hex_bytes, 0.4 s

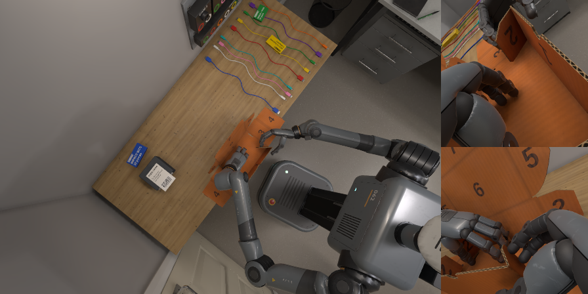R 226 1198 91, -56 34 -76, -81 -1 59, 47, tips 17 15 124, 27 79 125, 6 78 125, -15 79 121. L 87 1230 28, -3 100 3, -58 1 -82, 85, tips 17 4 123, 28 -97 125, 6 -97 124, -17 -97 121. Base. Camera 2068, 0 100 8, 100 0 0

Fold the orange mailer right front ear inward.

8297F98798008008008348008008008008008008008008008008008008008008008008008001C2800800800800800800800800800800800800800800800
